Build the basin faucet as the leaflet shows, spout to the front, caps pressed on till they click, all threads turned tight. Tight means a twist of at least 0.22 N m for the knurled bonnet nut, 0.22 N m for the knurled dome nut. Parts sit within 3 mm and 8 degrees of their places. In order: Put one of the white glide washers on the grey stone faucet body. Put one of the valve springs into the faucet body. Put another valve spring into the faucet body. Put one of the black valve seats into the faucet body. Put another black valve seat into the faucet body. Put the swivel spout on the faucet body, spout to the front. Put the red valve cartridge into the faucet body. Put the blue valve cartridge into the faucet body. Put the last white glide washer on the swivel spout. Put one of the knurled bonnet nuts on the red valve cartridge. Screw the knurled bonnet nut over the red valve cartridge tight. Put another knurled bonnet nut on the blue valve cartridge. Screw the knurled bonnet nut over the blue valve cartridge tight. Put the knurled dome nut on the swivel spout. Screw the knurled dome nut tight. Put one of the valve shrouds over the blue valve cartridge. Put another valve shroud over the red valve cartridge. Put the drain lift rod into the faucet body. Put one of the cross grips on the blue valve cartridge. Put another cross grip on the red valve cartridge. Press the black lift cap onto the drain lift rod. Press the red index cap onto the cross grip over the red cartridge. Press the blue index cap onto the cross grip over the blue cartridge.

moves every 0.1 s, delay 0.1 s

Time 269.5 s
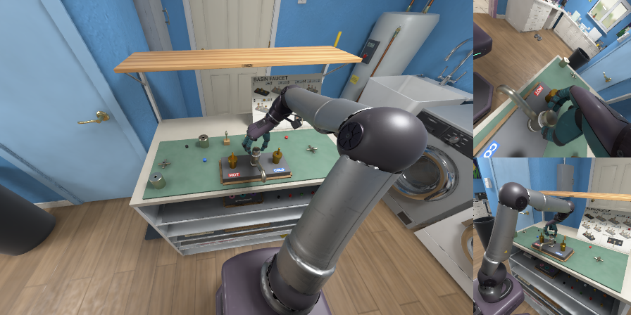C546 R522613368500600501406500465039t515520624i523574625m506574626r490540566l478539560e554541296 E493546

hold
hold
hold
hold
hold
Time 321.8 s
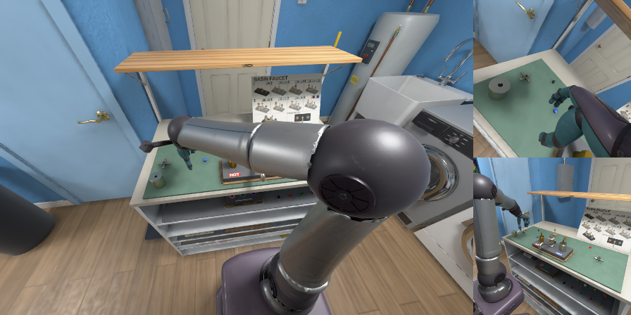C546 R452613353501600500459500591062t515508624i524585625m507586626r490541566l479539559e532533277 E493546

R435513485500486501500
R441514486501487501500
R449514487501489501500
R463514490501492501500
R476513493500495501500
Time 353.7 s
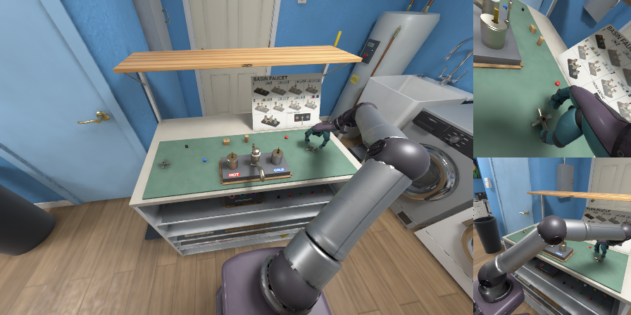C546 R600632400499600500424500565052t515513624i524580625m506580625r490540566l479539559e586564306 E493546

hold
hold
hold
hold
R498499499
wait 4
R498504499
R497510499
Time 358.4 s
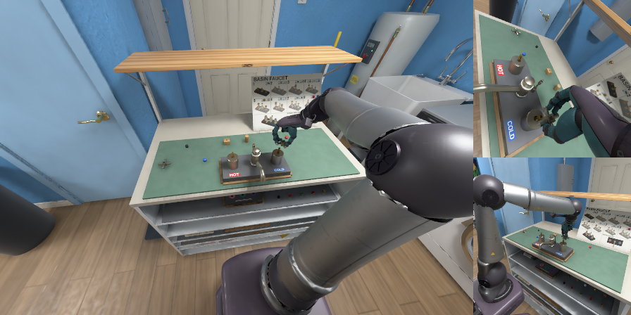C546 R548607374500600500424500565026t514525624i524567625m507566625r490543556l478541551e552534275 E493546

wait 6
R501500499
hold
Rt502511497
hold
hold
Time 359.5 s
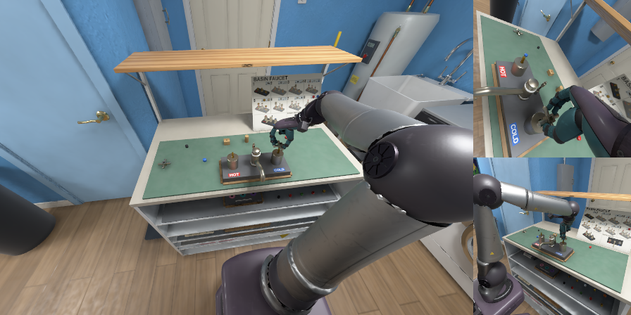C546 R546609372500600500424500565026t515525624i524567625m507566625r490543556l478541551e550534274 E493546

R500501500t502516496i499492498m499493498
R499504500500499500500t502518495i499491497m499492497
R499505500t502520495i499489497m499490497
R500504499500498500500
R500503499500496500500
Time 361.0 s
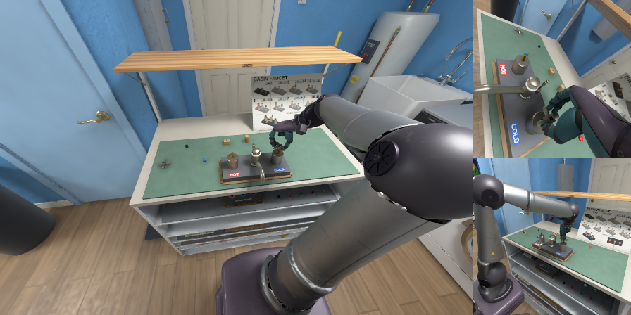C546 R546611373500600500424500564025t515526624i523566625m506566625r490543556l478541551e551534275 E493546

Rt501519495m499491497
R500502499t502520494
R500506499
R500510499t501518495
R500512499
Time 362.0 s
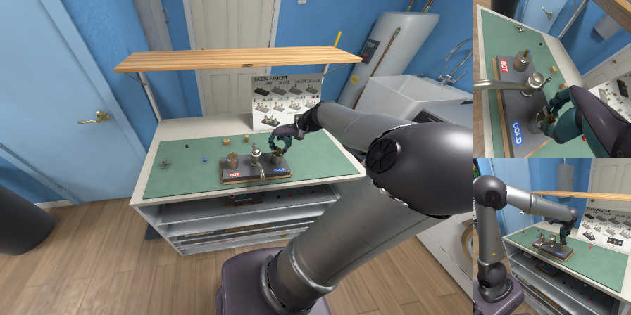C546 R546617373500600500424500564025t514525624i524566626m506566625r490543556l478541551e553535277 E493546

Rm499493497
Rt502514496i500494498
hold
Rt501511498i500495499m499495498
Rt500504500i500498500m500498500
Rt500499500i500501500m500501500
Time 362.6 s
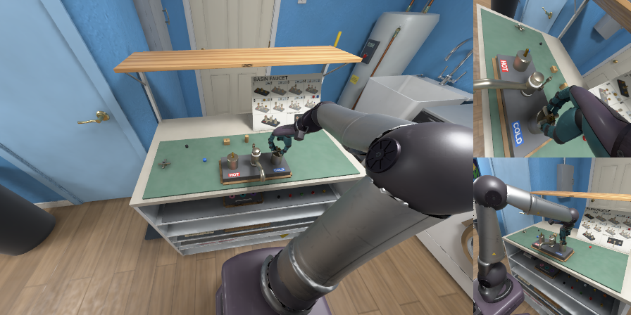C546 R546617373500600500424500564026t514525624i524566625m507566625r490543556l478541551e553535277 E493546

Rt500497500i500503500m500503500
Rt500495500i500505500m500505500
Rt501487500i500514500m500515500r500498504l500499504
Rt501491500i500513500m500513500l500499503
Ri500508500m499507500r500498507l501498506
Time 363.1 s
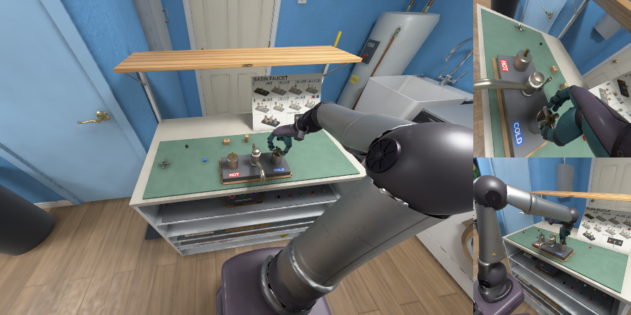C546 R546617373500600500424500564046t515515625i524577626m507577625r490542558l478541553e553535277 E493546

Ri500501500r500499504l500500503
Rr500500504l500500503
Rr500500502l500500502
Rt500501500r500500502
Rr500500502
Rl501500501
R500498499r500499501
R500492499
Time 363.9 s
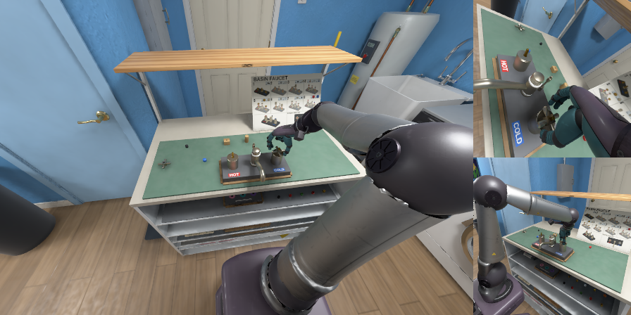C546 R546617373500600500424500564052t515513624i524580626m506580625r490541565l478540559e553535277 E493546

R498485499
R489476499
R476472499
R457475500
R442482500
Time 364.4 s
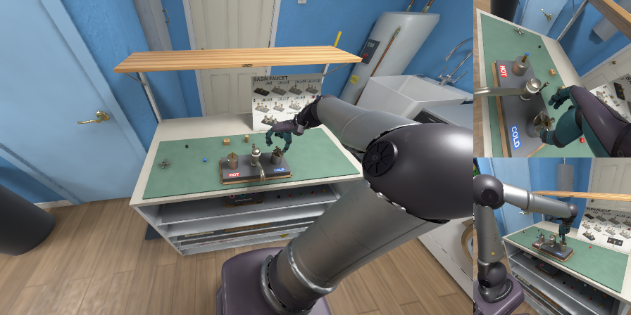C546 R543611373500600500424500565052t515513624i524580626m506580625r490540566l479540559e550534275 E493546

R432490500
R428496500
R427499500
R427502500
R427503500
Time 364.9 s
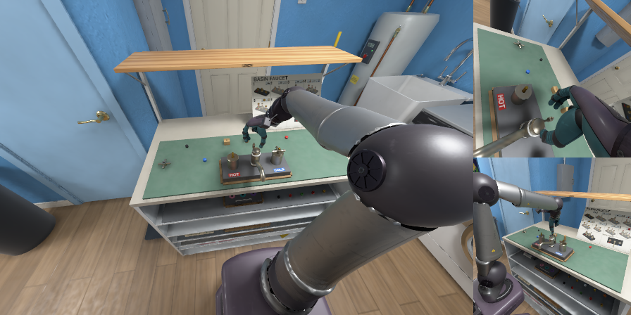C546 R517606373500600500424501564052t515513624i524580626m506580625r490540566l479540559e544533273 E493546

R427504500
R427505500
R427506500
R427507500
R428507500e490508533
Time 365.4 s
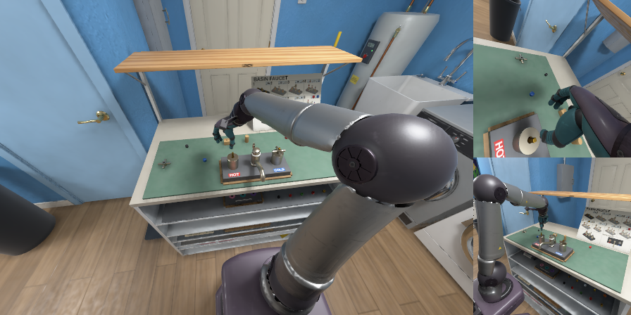C546 R486608374501600499424501564052t515513624i524580626m506580625r490540566l479540559e543534281 E493546

R428509499
R428510499
R428512500
R429513500
R429515500
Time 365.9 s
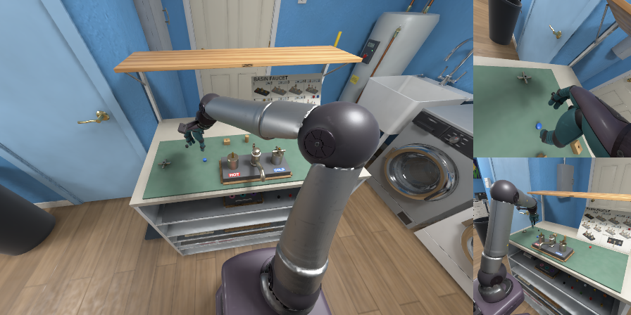C546 R456612374500600499424501564052t515513624i524580626m506580625r490540566l479540559e536538295 E493546

R430518499
R431522499
R434525500
R442528500501501501500
R453529500
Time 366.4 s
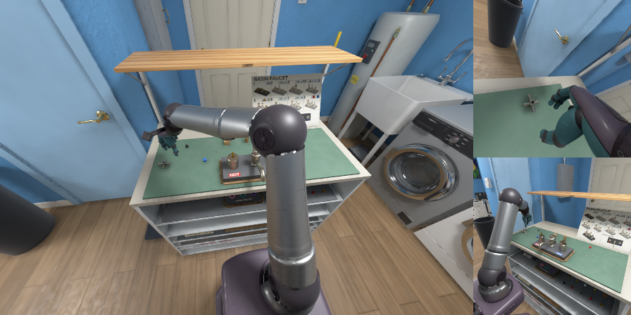C546 R427621375501600499424501564052t515513624i524580626m506580625r490540566l479540559e518546307 E493546

R469527499
R482522499
R493514499
R498506499
hold
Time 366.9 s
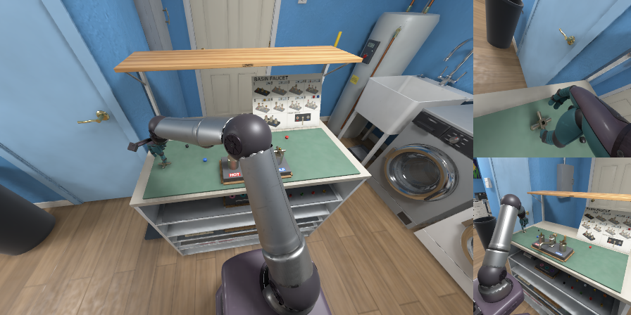C546 R414631375500600500424500565052t515513624i524580626m506580625r490540566l479540559e507552312 E493546

hold
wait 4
R502499500
hold
hold
hold
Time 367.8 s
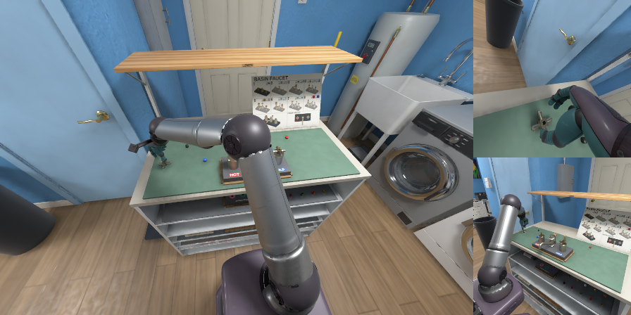C546 R414632375500600500424500565052t515513624i524580626m506580625r490540566l479540559e507553312 E493546

R504504498500501500500
R506510498500502500500
R505516499
R503518499
R502516499
R502512499
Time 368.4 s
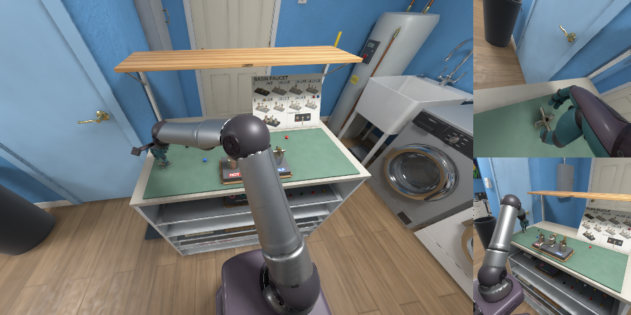C546 R415636375500600500425500566052t515513624i524580626m506580625r490540566l479540559e506553312 E493546

hold
R501503499
hold
hold
hold
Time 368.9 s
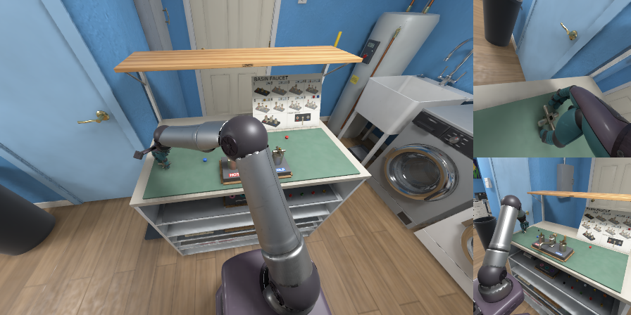C546 R415640375500600500425500566052t515513624i524580626m506580625r490540566l479540559e506554312 E493546

Rt500506500i500494500m500494500
Rt500512500i500488500m500488500
Rt500512500i500488500m500488500
Rt500504500i500499500m500499500
Rt500503499i500498499m500499499r500501499
Rt501507498i499496499m500497498r500500497l500500498
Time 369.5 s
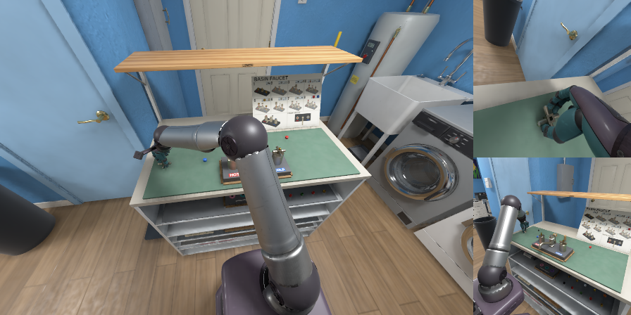C546 R415640375500600500425500566031t515524625i524570626m506570626r490540566l479540559e505554312 E493546

R501498499t501509498i499494499m500494498r500500497
R501492499r500500497l501500497
R503483499t500509498i500495499m500495499r500500497
R509470499r500500497l501501498
R518459498t500509498i500495499m500495499r500500497l500500498
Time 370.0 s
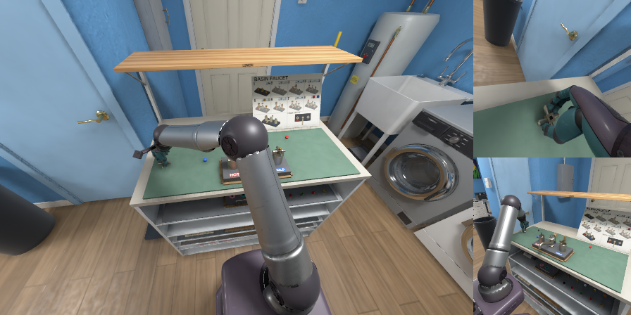C546 R415638375500600500425500566027t515526624i523568625m506568624r490540562l479540556e506553312 E493546

R531453496t500508498i500496499m500496499r500500497l500500498
R544451494t501509498i500495499m499495499l500500498
R555455493r500501498l500501498
R561460492l500501498
R565466492r500501499
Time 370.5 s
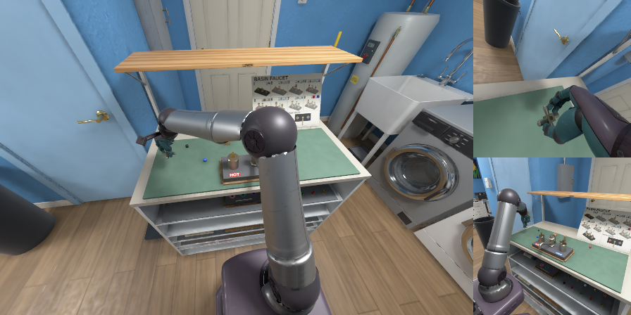C546 R428620374500600500425499567027t515526624i523568625m506568625r490540558l479540553e518544305 E493546

R567471492
R570476492500499499500r499501499l500501499e540483465
R571480492e535485462
R572484492
R572487491499499500500i500496499r500502499
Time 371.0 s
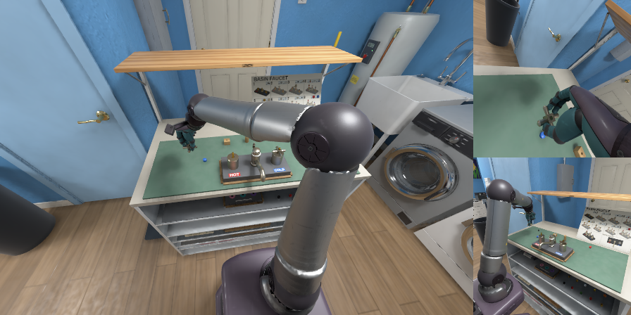C546 R455609371500600501425499566026t515526624i523568625m506568625r490542557l478542551e535536290 E493546

R573491491
R572495491
R567500492
R559504493
R545507495
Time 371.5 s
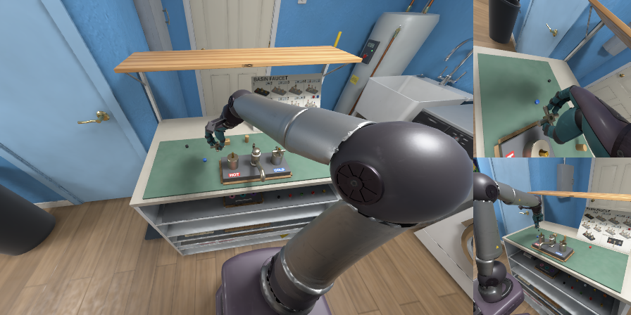C546 R484606367500600500424500565027t515526624i523568625m506568625r490543556l478542551e539532273 E493546

R531508496
R517506498
hold
hold
hold
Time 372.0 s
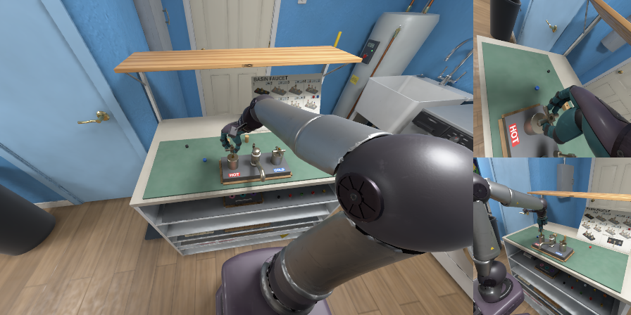C546 R496609366500600500424500565027t515526624i523568625m506568625r490543556l478542551e538532268 E493546

R501499499
hold
R501500499500499500500t500515496i500493498m500493497
R501503499500498500500t501517495i500492498m500492497
R501505499t501518495i500491498m499491497
R501505499500498500500
R501504499500497500500i499491498m499491497
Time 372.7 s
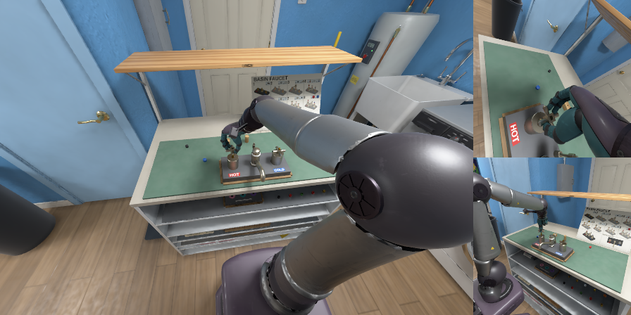C546 R497610366500600500423500564025t515527624i524567625m507567625r490543556l478542551e539532269 E493546

R501502499500494500500
R501501499501497500500
R501501499501506500500
R501501499500509500500
R501500499500504500500
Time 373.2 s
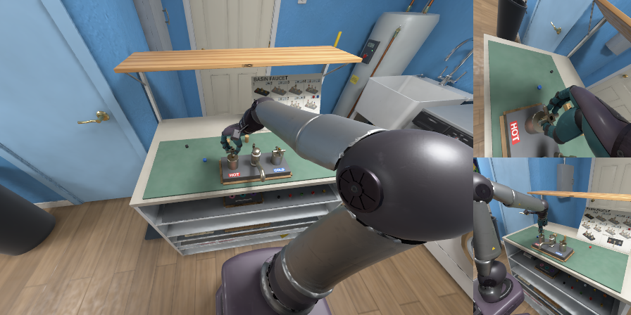C546 R497611366500600500422500562025t515526624i523567625m507567625r490543556l478542551e539532270 E493546

R501500499500498500500
hold
hold
hold
hold
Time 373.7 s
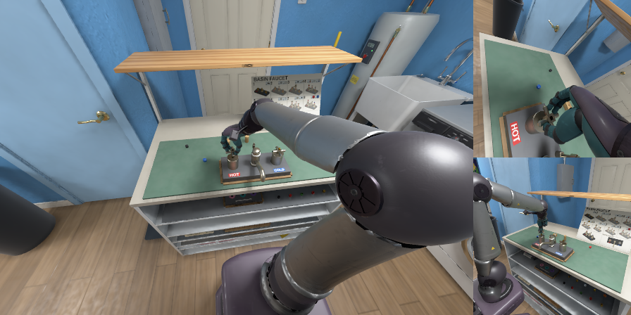C546 R497611366500600500423500564025t515526624i523567625m507567625r490543556l478542551e539532269 E493546

R501504500
R501509499
R501512499
R501512499
R501510500
R501509499
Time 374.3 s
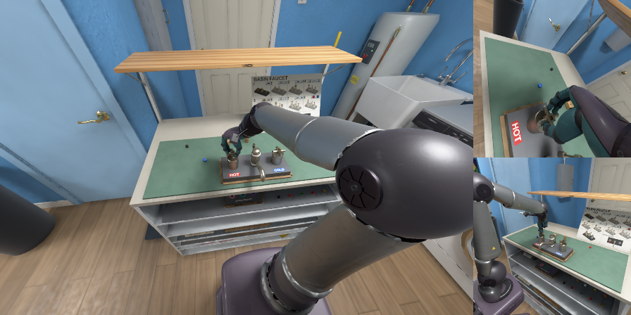C546 R497615366500600500423500564025t515526624i523567625m507567625r490543556l478542551e540532271 E493546

hold
hold
Rt502518495
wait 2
Rt501509498i500496499m499496499
Rt499500500i500499500m500499500
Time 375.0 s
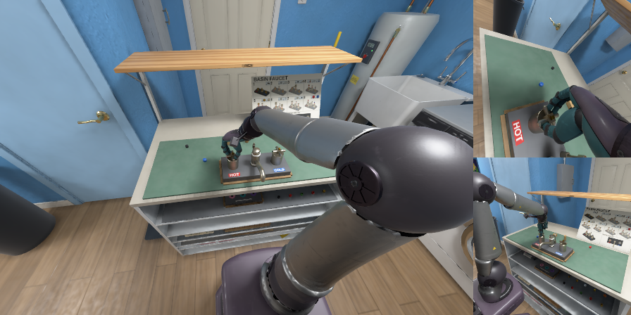C546 R497617366500600500423500564025t515526624i523567625m507567625r490543556l478542551e540532272 E493546

Rt500498500i500502500m500502500
Rt500496500i500504500m500504500
Rt500492500i500509500m500509500r500499502l500499501
Rt500492500i500510500m500510500r500496504l501497503
R500500500t500495500i500506500m500506500r500499505l500499504
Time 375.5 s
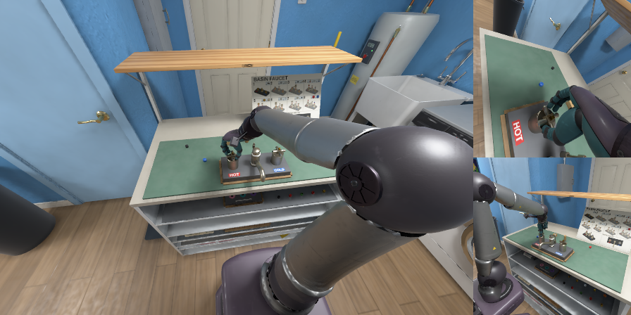C546 R497617366500600500423500564039t515520624i523574625m507574625r490542557l478541551e540532272 E493546

Rr500499503l500499503
Rm499499500r500501504l501499505
R501499499
Rr500501503l501500504
Rr500500502
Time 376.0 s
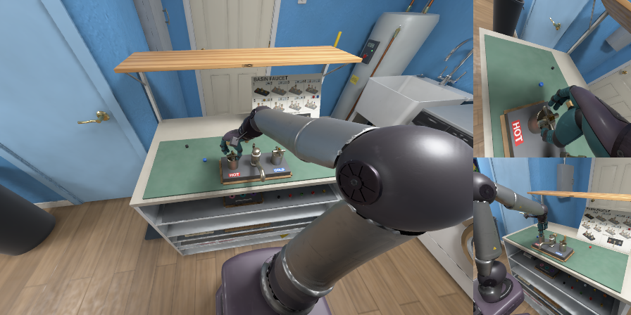C546 R497617366500600500423500564046t515516624i523578625m506577625r490541563l479539558e540532272 E493546

R501496499
R501490499r500499501
R501485499r500499501
R501482499
R501485499
hold
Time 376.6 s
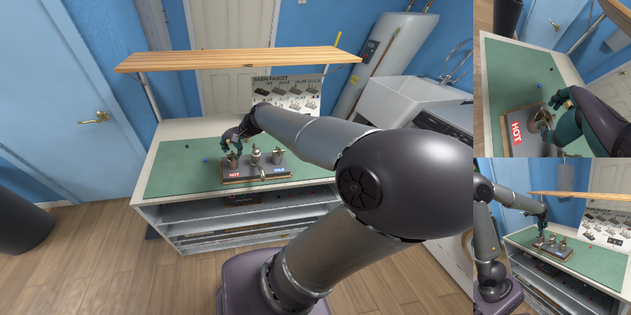C546 R497613366500600500423500564046t515516624i523578625m506577625r490540566l479539560e539532270 E493546

R501495499
hold
hold
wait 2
Rt500497501i499504501m500496498
Rt500488502i497513502m499480488
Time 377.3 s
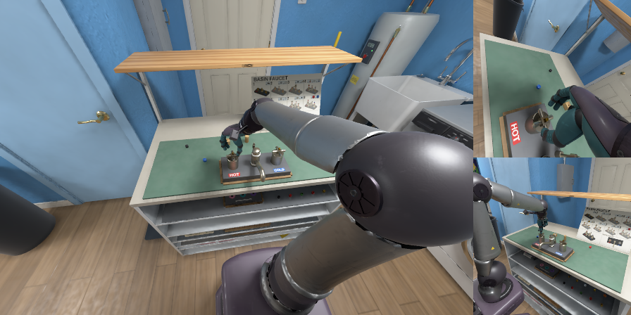C546 R497611366500600500423500564046t515516624i523578625m506577625r490540566l479539560e539532269 E493546

Rt500479501i494521500m499472472
Rt500477498i494522497m500473458
Rt501484497i495514497m501487465
Rm500496480
Rm501500492
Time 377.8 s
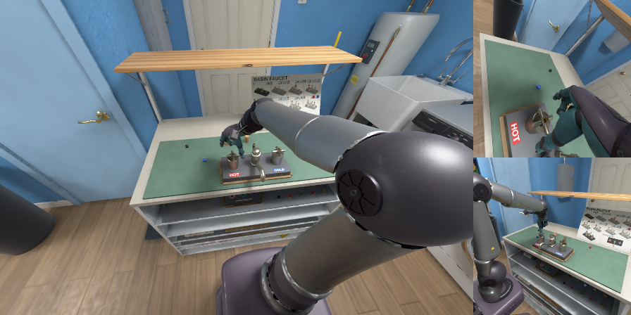C546 R497611366500600500423500564068t515491624i516604624m505544582r490540566l479539560e539532269 E493546

hold
hold
R496496502t500506501i500497501
R491492506t500515501i500488501
R481490512t500516498i500488501
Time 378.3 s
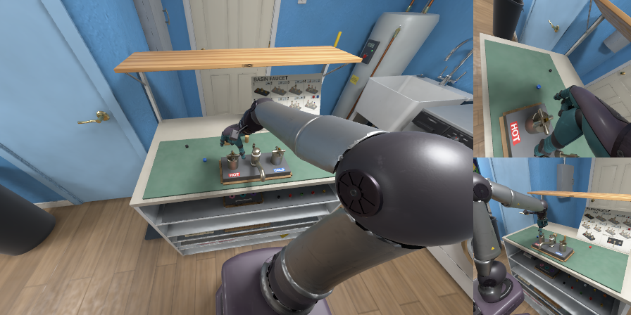C546 R497611366500600500423500564069t516490623i515603625m506544574r490540566l479539560e539532269 E493546

R472490519t500513493i500489496
R461493526500501500500t500512486i500490488
R453496531t500510485i500488482
R448500534t501512489i501490486
R446504535500502501500t501512495i501490494
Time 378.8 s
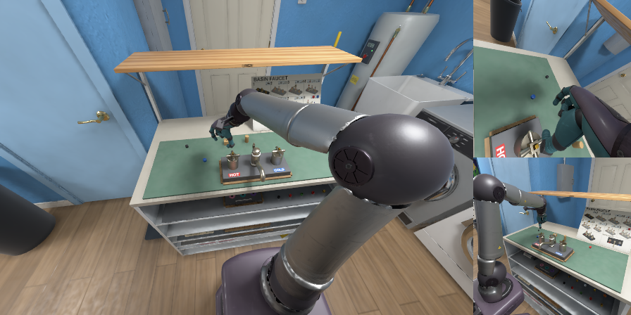C546 R484608374501600500423501564034t516513611i515581614m506544574r490540566l479539560e542534281 E493546

R445508536t500504500i500499499
R445512535501502501500t500502499i501496499m500500499r500500499l500500499
R446516535i501495500m500499500r500500501l500499500
R448520534501501500500t500501499i500495500r500500501
R449524533501501500500t501503500m500500501
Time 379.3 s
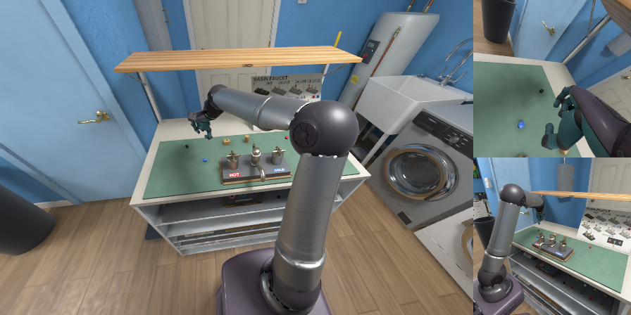C546 R462611389500600499425500566020t517523606i517571607m506544574r490540565l479539559e535542303 E493546

R451528532501502500500t500503500i500497499m500500499r500500499l500501499
R454533530t500502500i500499500m500501500r500500499l500501500
R459538527t500501499i501496499m500500499l500501500
R467540522t500500501i500501500m500500501
R476539516r500500501
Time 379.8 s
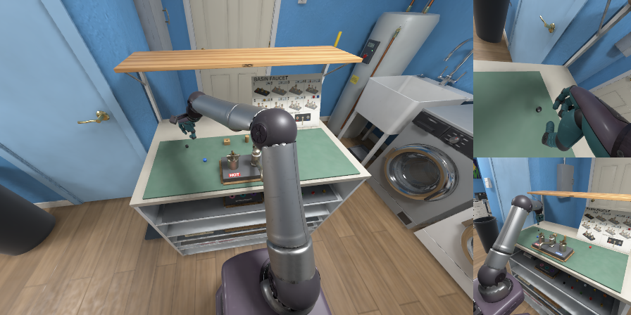C546 R442623403500600499426501567015t517526606i517567607m506544574r490540566l479539559e520555320 E493546

R486531509t500499501i499502501
R494523505
R498513501
hold
hold
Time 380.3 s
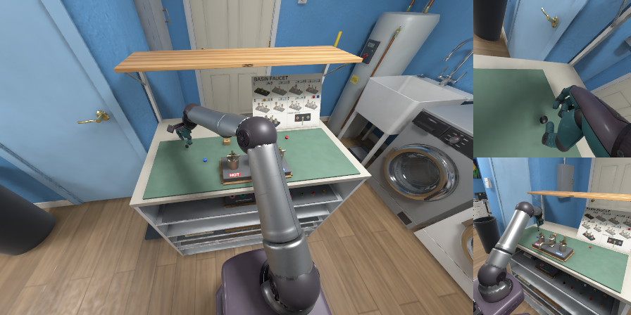C546 R435636407500600500426500567016t517525607i517569608m506543575r490540566l479540559e514563326 E493546

hold
hold
R503504498
R504509497
R504513498
R503514499
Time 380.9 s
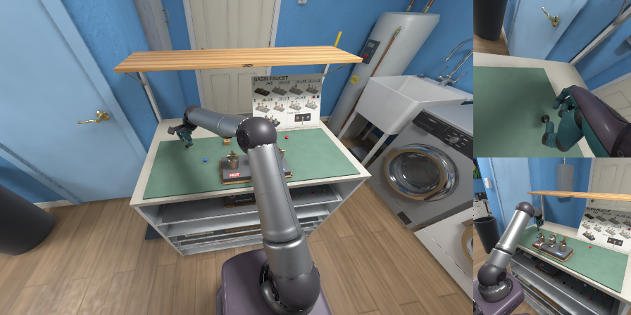C546 R435638407500600500426500567016t517525607i517569608m506543575r490540566l479540559e514563326 E493546

R501513499
R501510499
hold
R501502499
hold
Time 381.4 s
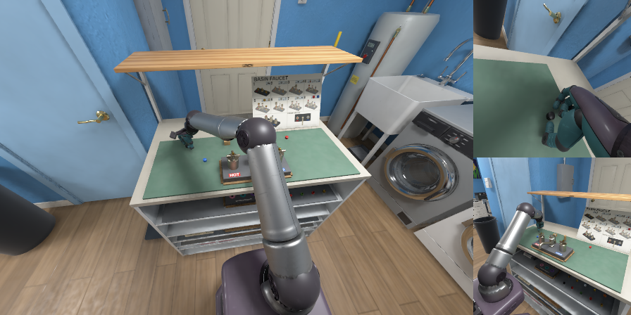C546 R436643407500600500426500567016t517525607i517569608m506543575r490540566l479540559e514564327 E493546

hold
hold
Rt501505500i501495500
hold
Ri501495500
Ri500495500
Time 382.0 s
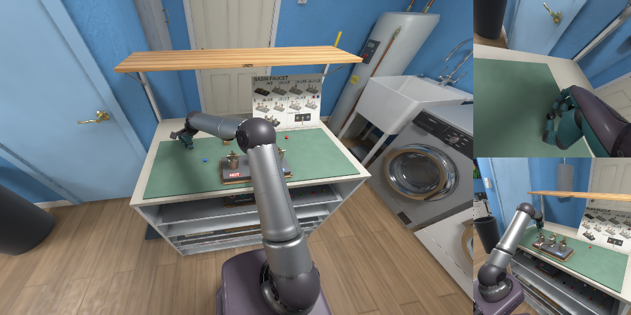C546 R436643407500600500426500567010t518529607i518564608m506543575r490540566l479540559e514564327 E493546

Rt500501500i500495500
Rt500502500i501495500
Rt500503500i501495500
Rt500500499i500499499
Rt501505497i501495497m500500498r500500498l500500499
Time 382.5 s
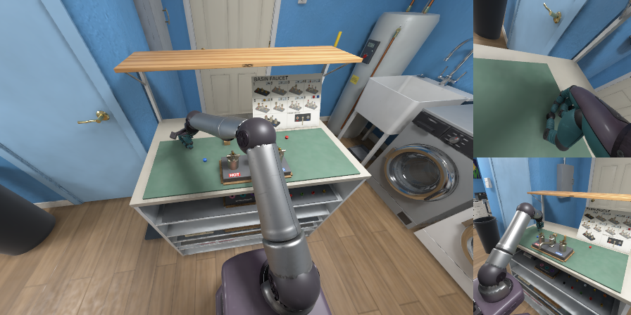C546 R436643407500600500426500567005t518531607i519559609m506543575r490540566l479540559e514564327 E493546

Rt501511494i502490493m500500497r500500497l500500497
Rt502515492i503486492m500500497r500500497l501500497
R501495499m500500497r500500497
R502490499t502515492i503485491m500500497r500500497l501501498
R503481498m500500497r500500497l500500498
